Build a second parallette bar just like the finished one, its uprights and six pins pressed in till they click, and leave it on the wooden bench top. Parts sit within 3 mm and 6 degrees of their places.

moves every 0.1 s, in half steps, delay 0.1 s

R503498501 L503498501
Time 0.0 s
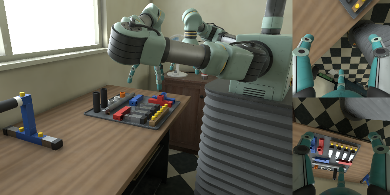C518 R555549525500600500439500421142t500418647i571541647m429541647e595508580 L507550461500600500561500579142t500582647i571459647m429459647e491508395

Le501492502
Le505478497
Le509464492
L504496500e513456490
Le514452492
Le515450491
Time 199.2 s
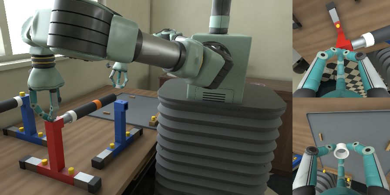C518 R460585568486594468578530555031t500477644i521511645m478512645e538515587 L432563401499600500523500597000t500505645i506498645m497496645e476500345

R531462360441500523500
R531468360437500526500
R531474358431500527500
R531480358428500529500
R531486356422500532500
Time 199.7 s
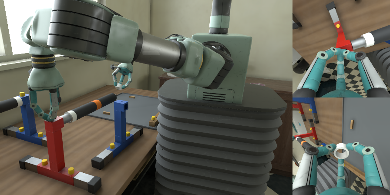C518 R466577539473570435570561537031t500477645i520511645m478512645e550524591 L432563401499600500523500597000t500505645i506498645m497496645e476500345

R531492356420500534500
R529498358418500535500e518622483
R525502361420502532500i463482473m538479471e505638469
R512504369431504527500
R500502379448504520500
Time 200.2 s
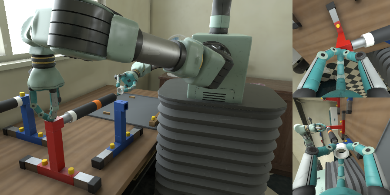C518 R472574511464521409553585499031t500477644i520511645m478512645e556544590 L432563401499600500523500597000t500505645i506498645m497496645e476500345

R489500401468504513500
R484498424
R487498451
R492498473
hold
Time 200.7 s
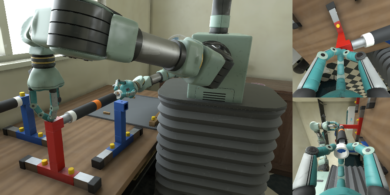C518 R470574492461496408544587478031t500477644i520511645m478512645e551561583 L432563401499600500523500597000t500505645i506498645m497496645e476500345

hold
hold
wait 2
R497500494500496500500
R494500489500494500500
R491500483500492500500
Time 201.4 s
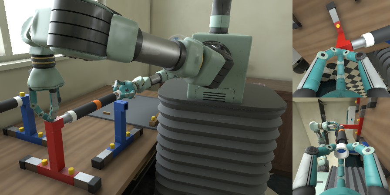C518 R470574491462496408545587477031t500477644i520511645m478512645e550562582 L432563401499600500523500597000t500505645i506498645m497496645e476500345

R488500477500494500500
R486498474
R487498468
R484496462
R484496460500500500500t500527485i463482474m539479470
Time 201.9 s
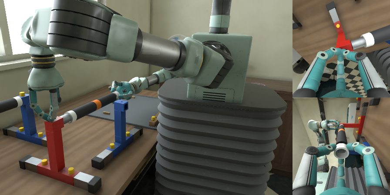C518 R468574487465495406545587479031t500477644i520511645m478512645e546563580 L432563401499600500523500597000t500505645i506498645m497496645e476500345

R483496456
R483496456
R483496456
R483496458
R487496468
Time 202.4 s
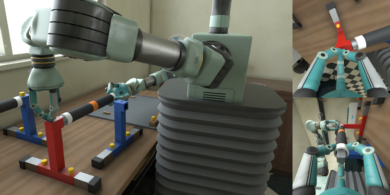C518 R464574479465495406545587479031t500477645i520511645m478513645e540565577 L432563401499600500523500597000t500505645i506498645m497496645e476500345

hold
hold
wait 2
R502498498t500514494i479491490m523488488
R502496500t500499500i499500500m501500500
Rt500499500i501501500m499500500
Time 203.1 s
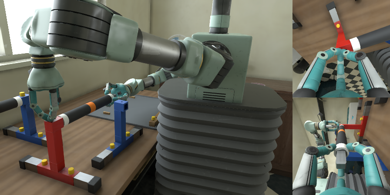C518 R463573476465495406545587479032t500477645i521512645m478513646e537566575 L432563401499600500523500597000t500505645i506497645m497496645e476500345

Rt500498500i502501500m498501500
Rt500497500i502501500m498501500
R503498504t500492500i507504500m494503500
R510500525t500492501i508505500m494504500
R520500552502500500500t500494501e533478529
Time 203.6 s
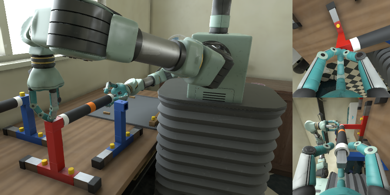C518 R463573476465495406545587479046t500469645i526515646m472516646e537565575 L432563401499600500523500597000t500505645i506498645m497496645e476500345

R531496586508500497500t500497501
R538488614517500493500t500498501i501501501
R536468630536500486500e565384571
R529448635554500480500e559354568
R523434634569500473500e549342555
